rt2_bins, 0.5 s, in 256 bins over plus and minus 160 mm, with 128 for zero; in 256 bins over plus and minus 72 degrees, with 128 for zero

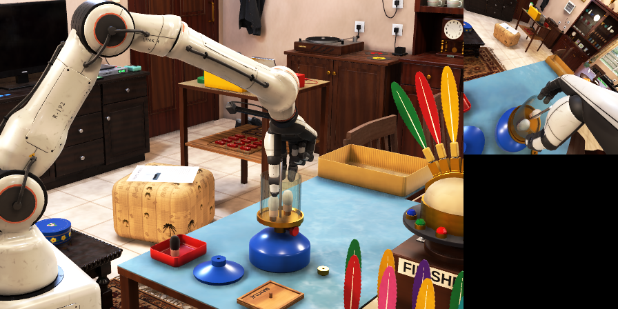R 728 5 997, 0 0 -100, 81 58 0, 94, tips 21 7 177, 34 123 178, 9 122 178, -15 60 80, -31 59 72. Camera -313 -1223 1549, 56 77 -29, 81 -59 0

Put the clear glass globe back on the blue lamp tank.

0 128 128 141 128 128 129 67 128 115 128 129 136 128 128 136 129 128 128 128 128 128 128
